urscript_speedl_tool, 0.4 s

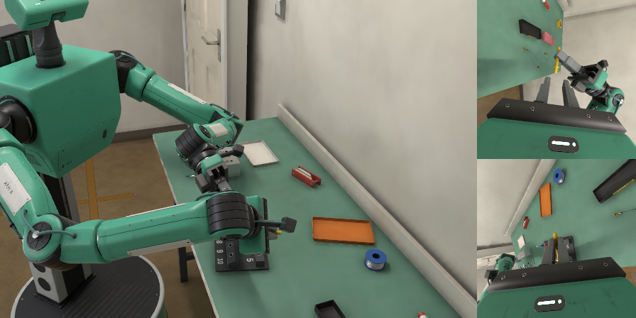R 77 649 773, 43 68 59, 4 64 -77, 7. L -2 625 825, 50 39 -77, 0 -89 -45, 26. Camera 857, 0 51 86, 100 -1 0

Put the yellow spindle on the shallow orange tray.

speedl(in_tool([0.001, 0.000, 0.000, 0.00, 0.00, 0.00]), a=5) # right
rq_move(255) # right
speedl(in_tool([-0.002, 0.005, 0.030, -0.01, 0.02, -0.06]), a=5) # left
rq_move(196) # left
